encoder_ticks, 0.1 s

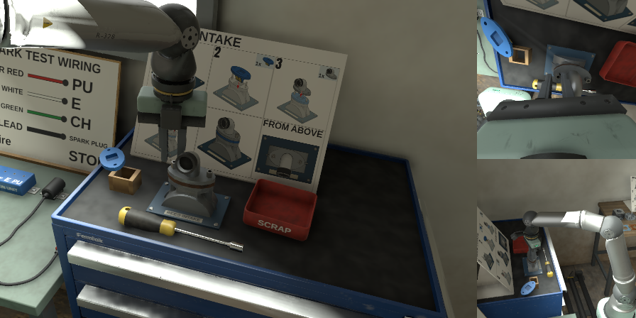R joints 24 14 -6 90 1 77 -46, 462 -238 113, 0 0 -100, 27 -96 0, 17. Torso joints 431. Camera -94 -447 522, 81 13 -57, 23 -97 11
2324,2202,1977,3070,2064,2921,1524,17,431

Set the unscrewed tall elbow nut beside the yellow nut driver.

2293,2203,1939,3069,2073,2922,1823,17,431
